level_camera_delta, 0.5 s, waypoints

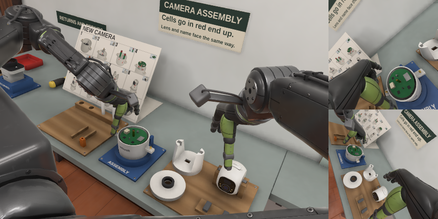R 151 369 432, 0 100 -1, -4 1 100, 96, tips 15 -12 123, 21 106 124, 4 106 125, -13 107 122, -28 104 102. L -84 489 658, -2 100 7, -51 5 -86, 71, tips 15 12 123, 15 -105 124, 7 -44 74, -10 -41 65, -22 -39 59. Base. Camera 608, 4 55 83, 100 -7 0

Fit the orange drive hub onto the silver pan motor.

R500500500 L462491520496543501474t500482501i500521502m500500500r500500500l500500500 B500500500
